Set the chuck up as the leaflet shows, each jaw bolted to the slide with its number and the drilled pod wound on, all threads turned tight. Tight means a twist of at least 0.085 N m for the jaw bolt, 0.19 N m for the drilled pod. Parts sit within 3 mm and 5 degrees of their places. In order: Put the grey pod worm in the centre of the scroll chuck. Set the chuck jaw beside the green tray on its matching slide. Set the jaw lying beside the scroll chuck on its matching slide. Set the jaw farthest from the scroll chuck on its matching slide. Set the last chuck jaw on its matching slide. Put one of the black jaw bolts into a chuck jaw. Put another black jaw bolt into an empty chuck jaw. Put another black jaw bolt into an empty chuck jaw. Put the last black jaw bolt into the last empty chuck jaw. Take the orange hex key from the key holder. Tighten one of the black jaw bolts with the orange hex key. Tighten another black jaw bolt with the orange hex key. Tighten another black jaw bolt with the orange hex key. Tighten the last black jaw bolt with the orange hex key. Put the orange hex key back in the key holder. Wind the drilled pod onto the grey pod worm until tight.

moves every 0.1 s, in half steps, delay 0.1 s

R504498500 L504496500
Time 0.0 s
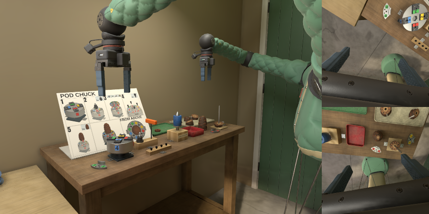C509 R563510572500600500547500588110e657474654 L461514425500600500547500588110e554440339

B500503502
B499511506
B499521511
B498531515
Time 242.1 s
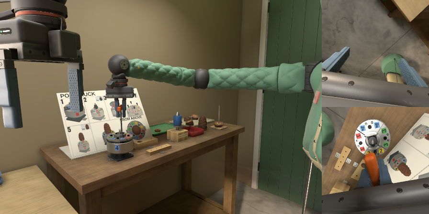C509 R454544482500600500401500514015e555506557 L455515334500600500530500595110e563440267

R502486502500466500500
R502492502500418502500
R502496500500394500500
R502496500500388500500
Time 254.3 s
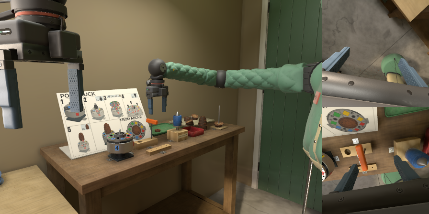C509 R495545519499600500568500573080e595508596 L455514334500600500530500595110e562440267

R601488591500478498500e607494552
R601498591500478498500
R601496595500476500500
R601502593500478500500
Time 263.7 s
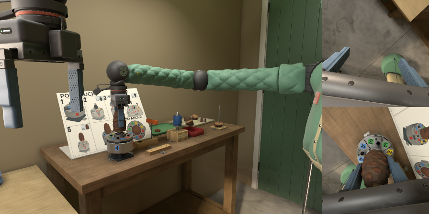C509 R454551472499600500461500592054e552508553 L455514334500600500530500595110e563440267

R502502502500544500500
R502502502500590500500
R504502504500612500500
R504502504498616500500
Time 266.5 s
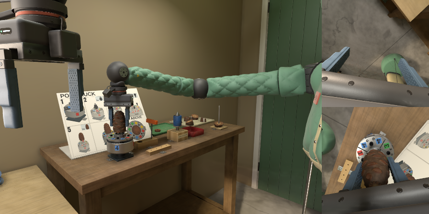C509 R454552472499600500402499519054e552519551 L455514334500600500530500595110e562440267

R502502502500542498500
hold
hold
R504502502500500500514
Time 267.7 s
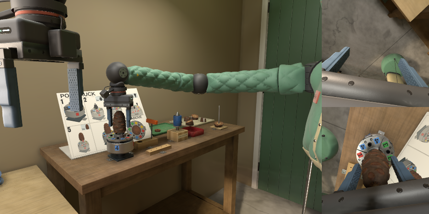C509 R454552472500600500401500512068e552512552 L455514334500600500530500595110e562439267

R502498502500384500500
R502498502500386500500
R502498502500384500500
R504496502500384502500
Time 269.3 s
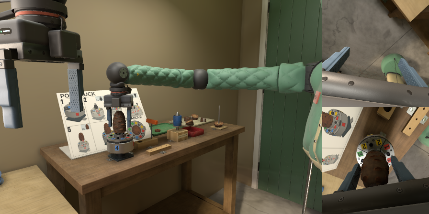C509 R454552473500600500600500501068e552506553 L455514334500600500530500595110e562440267

R502498502500386500500
R502496502500384500500
R502496502500384500500
R502496500500384500500
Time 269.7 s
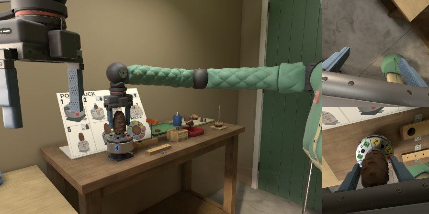C509 R454552473500600500568500573068e552506553 L455515334500600500530500595110e562440267

R504496500500384500500
R504496500500384500500
R502498502500384500500
R502498502500408500500
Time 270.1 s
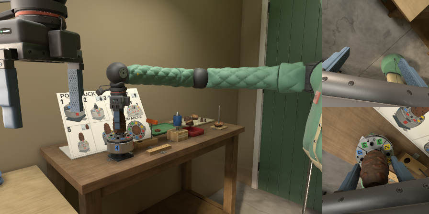C509 R454552473500600500492500600068e552505553 L455515334500600500530500595110e562440267

R502496502500450500500
hold
R504496500
hold
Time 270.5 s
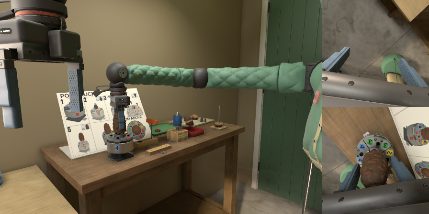C509 R454552473500600500461500592068e552505553 L455514334500600500530500595110e562440267

R504498502500500500460
R502498502500500500460
R502496502498500500460
R502496502500500502490
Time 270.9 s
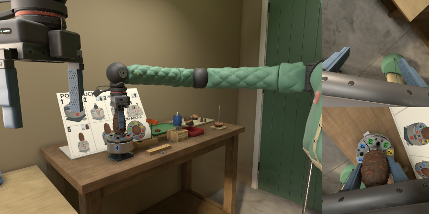C509 R454552473500600500461500592054e552505553 L455514334500600500530500595110e562440267

R502496502500520502490
R502496502500564500490
R502498502500600500500
R502498502500612500500
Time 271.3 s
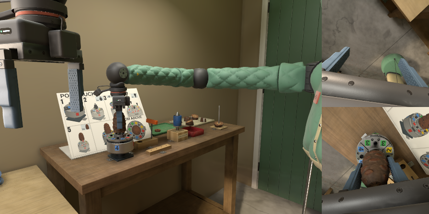C509 R454553472500600500498500600054e552505553 L455515334500600500530500595110e562440267

R502498502500614502500
R502498504500616502500
R502498504498614502500
R502498504498614500500
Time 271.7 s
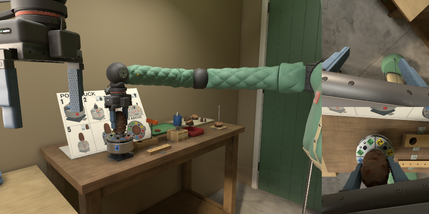C509 R454553472500600500572500570054e552506553 L455515334500600500530500595110e562439267

R502498504500614500500
R502498504500616500500
R504498504500616502500
R504498504500618502500
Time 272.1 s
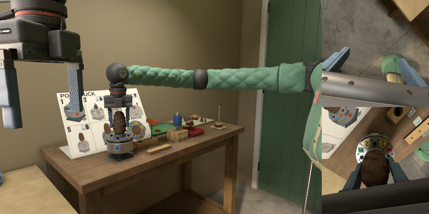C509 R454553472500600500600500506054e552507553 L455515334500600500530500595110e562439267

R504498504500614500500
R504498504500614500500
R504498504502614500500
R504498504502616500500
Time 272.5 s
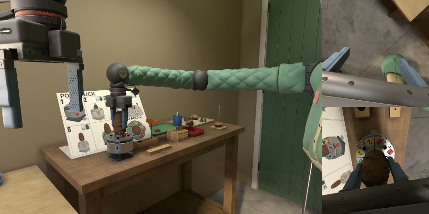C509 R454553472500600499572499431054e552508553 L455515334500600500530500595110e562439267

R504498504502614500500
R504498504502616500500e491506484
R506498504502616500500
R506498504502616500500
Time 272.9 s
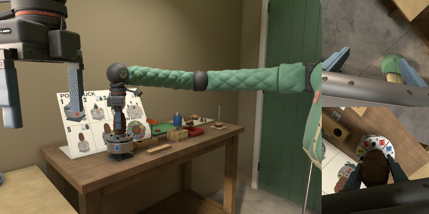C509 R454553472499600499499499400054e552509553 L455514334500600500530500595110e562439267

R504498504502614498500
R504498502502614498500
R504498502502614498500
R506498502500618500500
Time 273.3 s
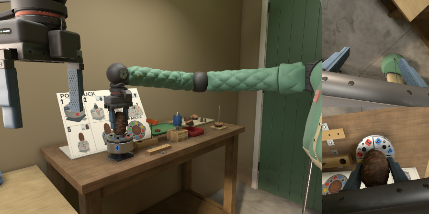C509 R454553472499600499426499432054e552510553 L455515334500600500530500595110e562439267

R504498502500614498500
R504498502500616498500
R504498502500614498500e489506483
R504496502500606498500
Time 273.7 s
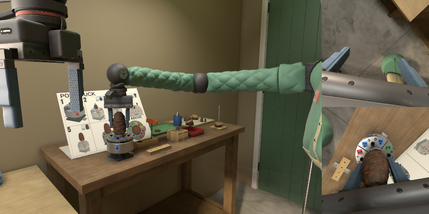C509 R454553473499600500400499507054e552512553 L455514335500600500530500595110e562439267

R504496502500566498500
hold
hold
hold
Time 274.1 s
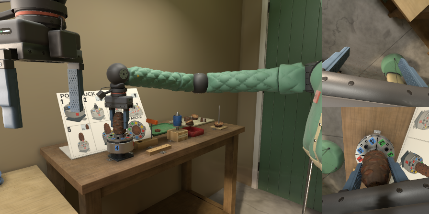C509 R454553473499600500411499545054e552512553 L455515334500600500530500595110e562439267

hold
hold
R504496500
hold
hold
R504496500500500500514
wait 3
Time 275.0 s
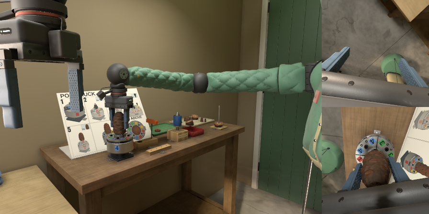C509 R454553472499600500411499545068e552511553 L455514334500600500530500595110e562439267

R502496502498490498500
R502496502500450500500
R504496502500410500500
R504496502500390500500
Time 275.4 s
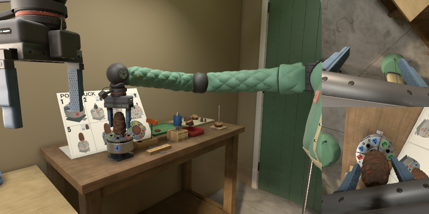C509 R454553472499600500403499523068e552511552 L455515334500600500530500595110e562439267

R504498502500386500500
R504498500500384500500
R504498500500386500500
R502496502500384502500
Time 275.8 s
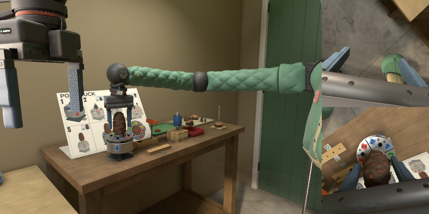C509 R454553472500600500422500437068e552509553 L455514334500600500530500595110e562439267

R502496502500386502500
R502496502500388500500
R504498502500384500500
R504498502500386500500
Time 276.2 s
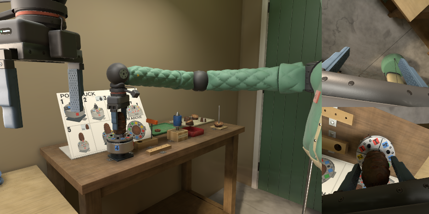C509 R454553472500600500482500402068e552508553 L455514334500600500530500595110e562439267

R504496502500384500500
R502496502500382500500
R502496502500384500500
R502496502500386500500
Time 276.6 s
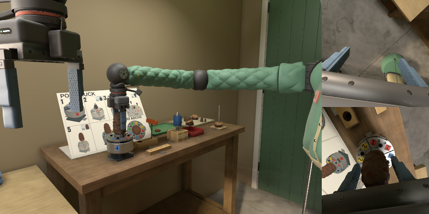C509 R454553472500600500559500419068e552507553 L455514334500600500530500595110e562439267

R502496502500384502500
R502498502500386502500
R502498502500386500500
R502496500500384500500
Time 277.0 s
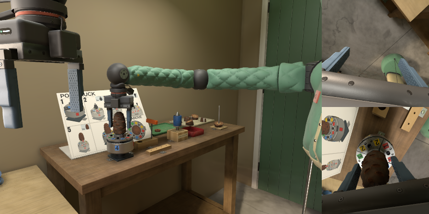C509 R454553473499600500599501489068e553506553 L455514334500600500530500595110e562439267

R502496500500386500500
R502496502500384500500
R502498502500386500500
R504498502500386500500
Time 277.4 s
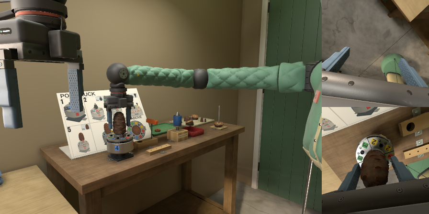C509 R454553473499600500576500565068e552506553 L455515334500600500530500595110e562439267

R504498500500384500500
R502496500500384500500
R502496500500386500500
R504496502500390500500
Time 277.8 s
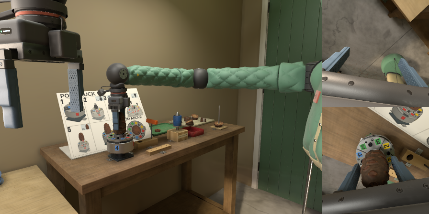C509 R454553472500600500504500600068e552505553 L455514334500600500530500595110e562439267

R504496502500422500500
R502496502500466500500
hold
R502496500500500502500
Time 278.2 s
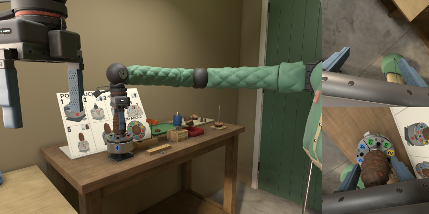C509 R454553472500600500460500592068e552505553 L455514334500600500530500595110e562439267

hold
R504496502500500500460
R504498502500500500460
R504498502500500500460
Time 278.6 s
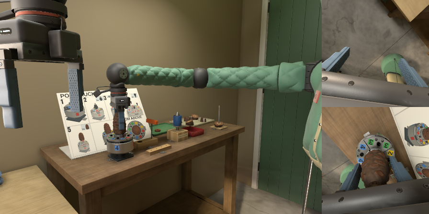C509 R454553472500600500460500592054e552505553 L455514334500600500530500595110e562439267

R502498502500500500490
R502498502500504500490
R502498502500538500490
R502498502500580500500
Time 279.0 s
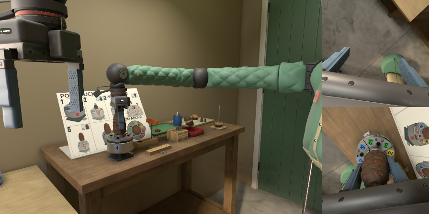C509 R454553472500600500463500593054e552505553 L455514334500600500530500595110e562439267

R502498502500606500500
R502498502500614500500
R502498502500614500500
R502498504500616500500
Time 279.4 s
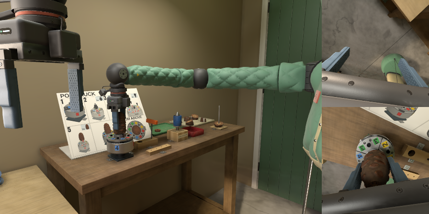C509 R454553472500600500536500593054e552505553 L455515334500600500530500595110e562439267

R504498504500614500500
R504498504500616500500
R504498504500614500500
R504498504500614500500
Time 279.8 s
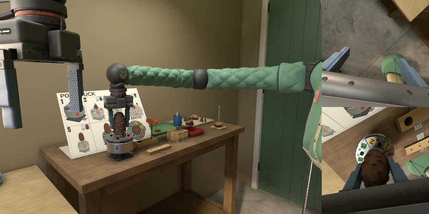C509 R454553472500600500593500538054e552506553 L455515334500600500530500595110e562439267

R504498504500616500500
R504498504500616500500
R504498504500616500500
R506498504500616498500
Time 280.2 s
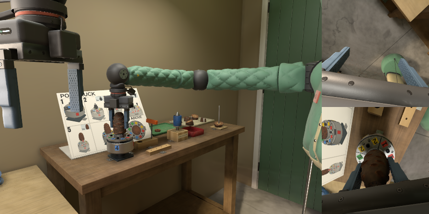C509 R454553472499600499591500459054e553507553 L455515334500600500530500595110e562439267

R506498504500618498500
R506498502500616498500
R506498502500616498500
R506498502500614498500
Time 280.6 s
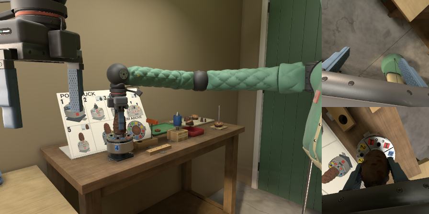C509 R454554472499600499521500402054e553509553 L455515335500600500530500595110e562439267

R506498502500616498500
R506498502500616498500
R506498502500614498500
R504498500500616498500
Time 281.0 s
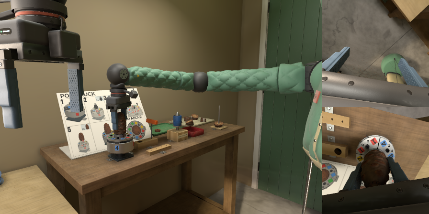C509 R454554472499600499444499417054e553510553 L455515334500600500530500595110e562439267

R504498500502616498500
R504498500502614498500
R504498502500616500500e491504486
R504498502500616500500
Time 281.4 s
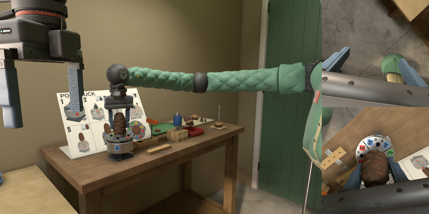C509 R454554472499600500401499485054e552511553 L455515334500600500530500595110e562439267

R504498502500616500500
R504498500500592498500
R504498500498548500500
hold
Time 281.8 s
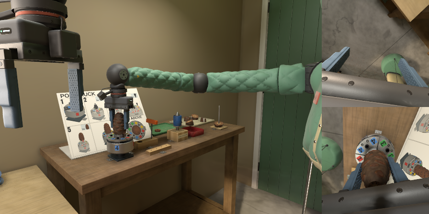C509 R454554472500600500410499543054e552511553 L455514334500600500530500595110e563440267

hold
hold
R502498500500500498514
hold
hold
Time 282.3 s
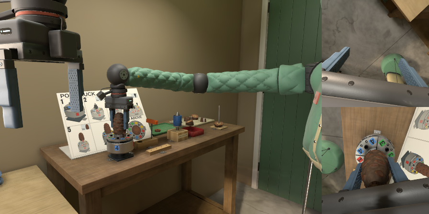C509 R454554472499600500411499546054e552512552 L455514334500600500530500595110e563440267

hold
R504496504500474500500
R504496502500432502500
R504496502500400502500
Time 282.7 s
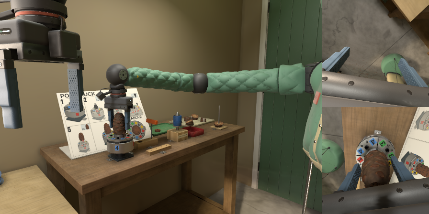C509 R454554472500600500406500534068e552511553 L455515334500600500530500595110e563440267

R504496502500388500500
R504498502500388500500
R502498500500384500500
R502496502500386500500
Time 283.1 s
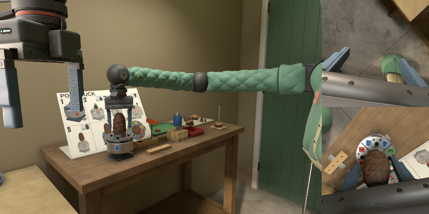C509 R454554472500600500409500458068e552510553 L455514334500600500530500595110e563440267

R502496502500384500500
R504496502500386500500
R504496502500386500500
R502496502500388502500
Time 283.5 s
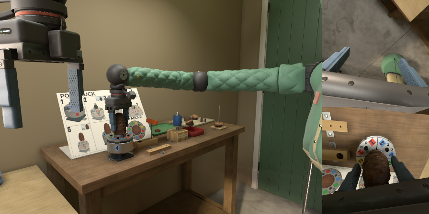C509 R454554472500600500469500405068e552509553 L455515334500600500530500595110e563440267

R502498502500388502500
R504496502500412500500
R504496502500452500500
hold
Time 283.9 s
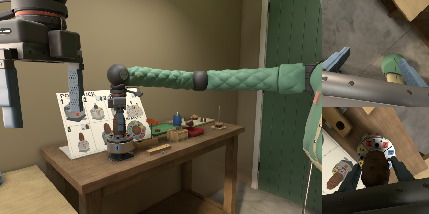C509 R454554473499600500533500405068e553508553 L455514334500600500530500595110e563440267

hold
hold
R502496500500500500460
R502496500500500500460
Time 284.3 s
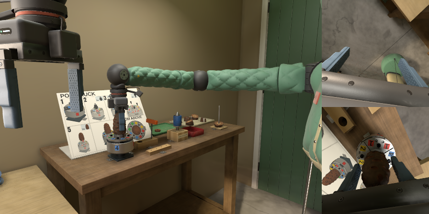C509 R454554473499600500538500407067e553508553 L455514334500600500530500595110e563440267

R502496500500500500460
R504498502500500500490
R504498502498524500490
R504498502498568500490
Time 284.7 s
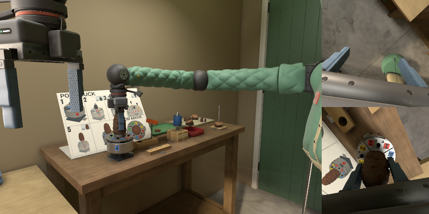C509 R454554472499600500533500405054e553508553 L455515334500600500530500595110e563440267

R502498502500600500500
R502498500500612500500
R502498502500614500500
R502498502500616500500
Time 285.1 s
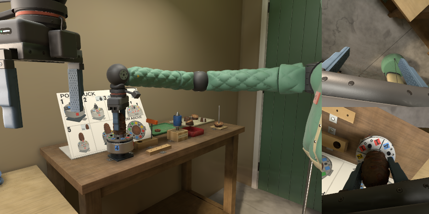C509 R454554472500600500469500405054e552509553 L455514334500600500530500595110e563440267

R502498502500614500500
R502498502500614500500
R504498502500612500500
R504498502500616500500
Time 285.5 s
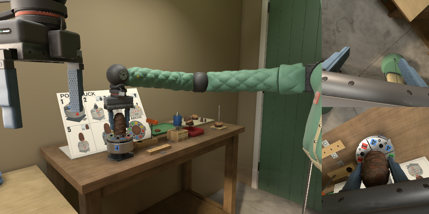C509 R454554472500600500410500457054e552510553 L455515334500600500530500595110e563440267

R504498504500614500500
R504498504500614500500
R504498504500592500500
R504498502500548500500
